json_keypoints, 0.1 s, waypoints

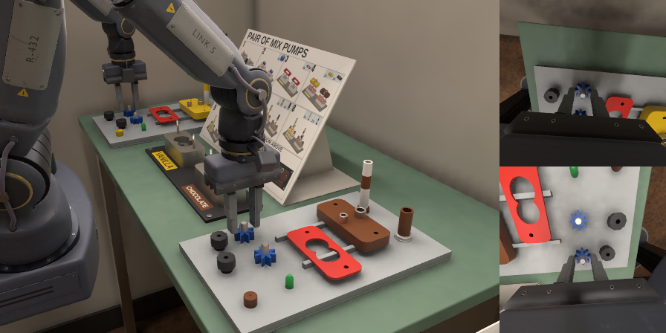R 378 -286 31, 0 0 -100, -100 0 0, 30. L 378 434 30, 0 0 -100, 100 0 0, 30. Base. Camera 83 -877 439, 42 80 -42, 88 -47 -1
{"right": {"points": [377.7, -286.1, 151.5, 402.7, -286.1, 31.5, 352.7, -286.1, 31.5]}, "left": {"points": [378.6, 433.9, 150.1, 403.4, 433.6, 30.0, 353.0, 433.5, 30.2]}, "base": [0.0, 0.0, 0.000]}

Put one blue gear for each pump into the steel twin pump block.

{"right": {"points": [378.9, -286.8, 151.6, 388.3, -286.3, 31.6, 368.3, -286.3, 31.7]}, "left": {"points": [379.2, 433.4, 150.7, 389.1, 433.1, 30.7, 368.7, 433.1, 30.8]}, "base": [0.2, 0.9, 0.000]}
